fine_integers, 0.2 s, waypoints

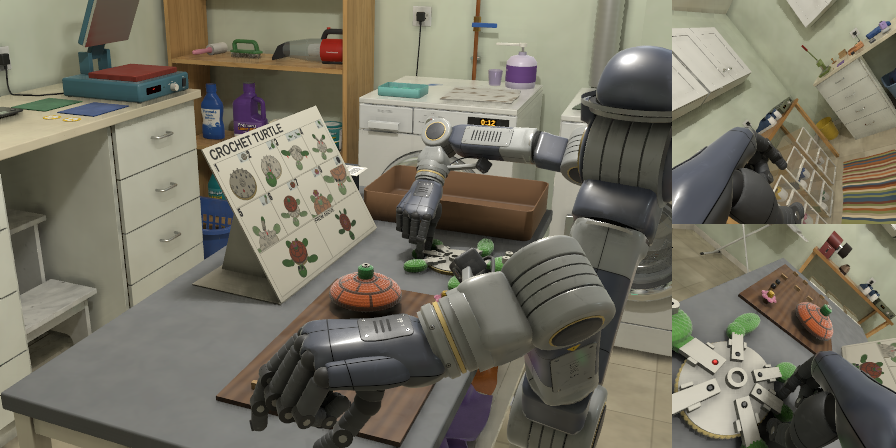R 573 -142 21, -2 8 -100, -24 97 8, 14, tips 15 27 124, 16 68 126, 6 43 72, -10 40 64, -21 39 58. L 179 679 225, 36 34 -87, -64 -59 -50, 27, tips 15 -18 124, 15 -76 125, 7 -44 74, -10 -40 66, -21 -39 60. Base. Camera -176 1064 597, 59 -73 -35, -78 -63 0
57288,-14206,2098,3829,-31071,-1298,1378,1530,2659,12412,1554,6757,12557,639,4316,7239,-992,3988,6356,-2131,3936,5845,17919,67904,22513,-24311,10593,-2777,2691,1501,-1785,12417,1503,-7570,12527,650,-4383,7404,-985,-3995,6590,-2104,-3940,5979,0,0,0

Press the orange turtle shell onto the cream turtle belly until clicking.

57208,-14033,3534,3705,-31149,-1362,1414,1545,2642,12415,1545,6727,12550,610,4325,7299,-987,3950,6495,-2144,3967,5907,17937,67906,22511,-24314,10594,-2780,2704,1520,-1818,12419,1538,-7508,12527,651,-4385,7416,-990,-3985,6583,-2164,-3950,5929,2,-4,-1
